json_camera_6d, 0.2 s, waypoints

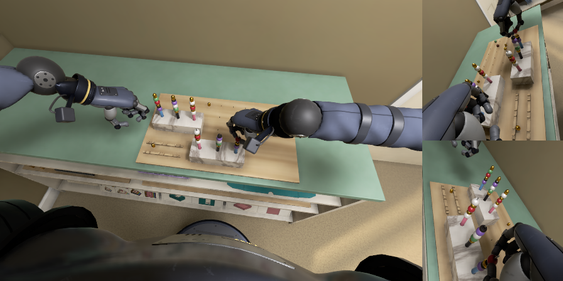R 81 -1 553, -6 54 84, -61 -69 40, 4, tips 18 33 106, 18 59 108, 6 45 62, -10 42 56, -22 42 50. L -226 -50 547, 3 55 83, -89 40 -23, 11, tips 18 -29 106, 18 -65 108, 6 -43 74, -10 -41 66, -22 -39 60. Base. Head 8 60. Camera 609, 0 -50 -86
{"right": {"position": [0.081, -0.001, 0.553], "rotation": [-0.792, 0.489, -0.366, -0.608, -0.687, 0.398], "gripper": 0.004, "thumb": [0.018, 0.033, 0.106], "index": [0.018, 0.059, 0.108], "middle": [0.006, 0.045, 0.062], "ring": [-0.010, 0.042, 0.056], "little": [-0.022, 0.042, 0.050]}, "left": {"position": [-0.226, -0.050, 0.547], "rotation": [0.459, 0.731, -0.505, -0.888, 0.399, -0.229], "gripper": 0.011, "thumb": [0.018, -0.029, 0.106], "index": [0.018, -0.065, 0.108], "middle": [0.006, -0.043, 0.074], "ring": [-0.010, -0.041, 0.066], "little": [-0.022, -0.039, 0.060]}, "base": [0.000, 0.000, 0.000], "head": [0.143, 1.044]}

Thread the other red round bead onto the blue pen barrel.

{"right": {"position": [0.081, 0.002, 0.559], "rotation": [-0.792, 0.489, -0.365, -0.607, -0.688, 0.397], "gripper": 0.000, "thumb": [0.018, 0.037, 0.104], "index": [0.019, 0.052, 0.105], "middle": [0.006, 0.045, 0.062], "ring": [-0.011, 0.042, 0.056], "little": [-0.021, 0.041, 0.051]}, "left": {"position": [-0.226, -0.050, 0.547], "rotation": [0.459, 0.731, -0.505, -0.888, 0.399, -0.229], "gripper": 0.011, "thumb": [0.018, -0.029, 0.107], "index": [0.017, -0.065, 0.108], "middle": [0.006, -0.043, 0.074], "ring": [-0.010, -0.041, 0.065], "little": [-0.021, -0.039, 0.059]}, "base": [0.000, 0.000, 0.000], "head": [0.143, 1.044]}
